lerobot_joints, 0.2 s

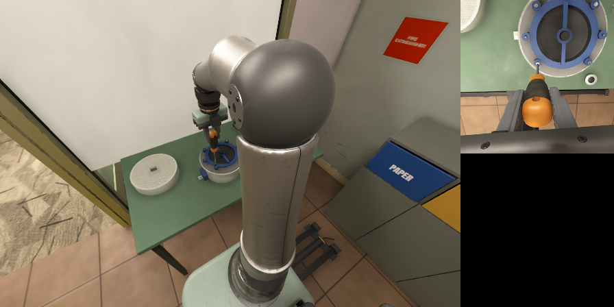R joints 5 5 -6 109 0 66 -14, 450 -75 300, 0 0 -100, 6 -100 0, 31. Torso joints 512. Base. Camera 2 110 723, 59 -34 -73, -50 -86 0
{"j1.pos": 5.1, "j2.pos": 5.4, "j3.pos": -5.6, "j4.pos": 108.8, "j5.pos": 0.4, "j6.pos": 65.9, "j7.pos": -14.2, "grip.pos": 28, "t1.pos": 511.8, "forward.pos": 0.0, "left.pos": 0.0, "turn_left.pos": 0.0}

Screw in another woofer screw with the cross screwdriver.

{"j1.pos": 6.7, "j2.pos": 5.3, "j3.pos": -4.0, "j4.pos": 108.8, "j5.pos": 0.2, "j6.pos": 65.9, "j7.pos": -43.6, "grip.pos": 20, "t1.pos": 511.8, "forward.pos": 0.0, "left.pos": -0.1, "turn_left.pos": 0.0}
